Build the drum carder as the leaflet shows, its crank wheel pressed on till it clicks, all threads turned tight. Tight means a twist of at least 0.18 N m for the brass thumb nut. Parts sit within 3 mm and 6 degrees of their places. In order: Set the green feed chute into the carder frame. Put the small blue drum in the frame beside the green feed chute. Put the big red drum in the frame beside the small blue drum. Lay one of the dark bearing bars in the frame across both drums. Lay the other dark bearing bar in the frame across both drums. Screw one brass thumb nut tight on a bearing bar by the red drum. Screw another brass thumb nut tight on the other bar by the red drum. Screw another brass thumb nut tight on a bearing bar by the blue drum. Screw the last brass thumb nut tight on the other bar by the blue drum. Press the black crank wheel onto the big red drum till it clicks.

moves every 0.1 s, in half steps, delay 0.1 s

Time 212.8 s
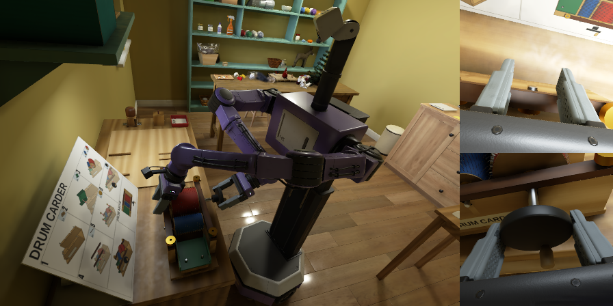C535 R508657393417548472468500595074e503592463 L457654376460591487468500595050e559586361

R496500498
R492500496
R490500496
R488500496
R488500496
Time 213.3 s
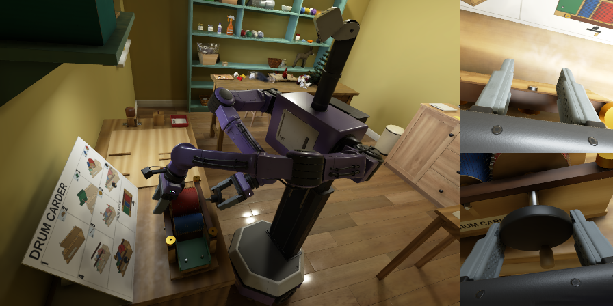C535 R506657392417548472468499595074e502592464 L457654376460590487468500595050e559586361

R486500496
R486498496
R486498496
R488498496
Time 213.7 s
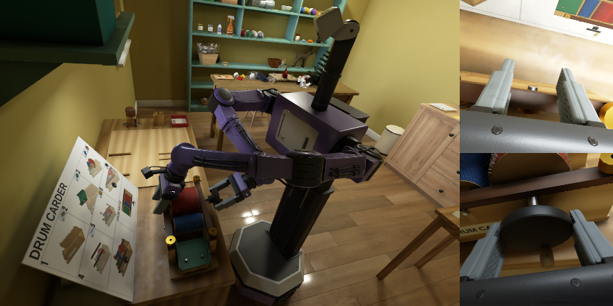C535 R504657392417548472468499595074e502592465 L457653376460590487468500595050e559586361

hold
hold
R500500500
hold
